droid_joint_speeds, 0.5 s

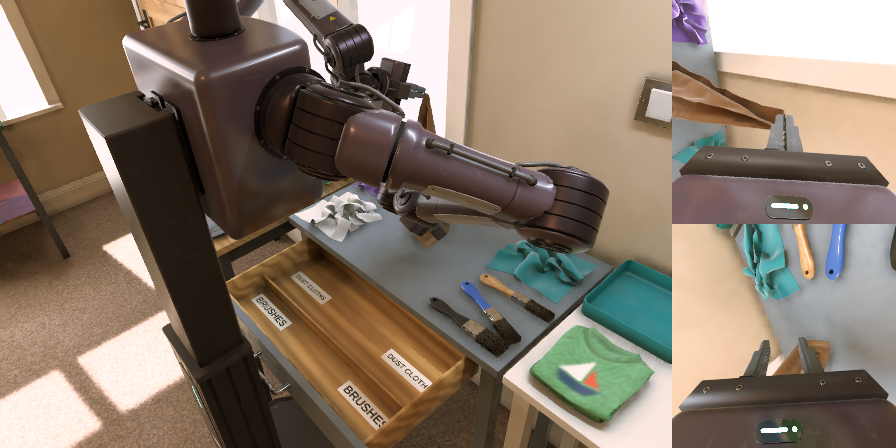R joints 62 49 -113 125 12 -73 18, 443 -110 961, 73 1 -68, -66 24 -71, 40. L joints 113 20 -115 125 -83 -55 110, 534 71 1178, 91 0 -41, 41 0 91, 2. Torso joints 847. Base. Camera -241 -683 1613, 45 67 -59, 78 -61 -10

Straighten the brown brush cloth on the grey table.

[0.16, -0.33, -0.31, -0.09, 0.53, -0.18, 0.43, 0.72, 0.15, -0.16, -0.08, -0.07, 0.10, 0.14, 0.05, 0.97, 0.000, 0.000, 0.000, 0.000]
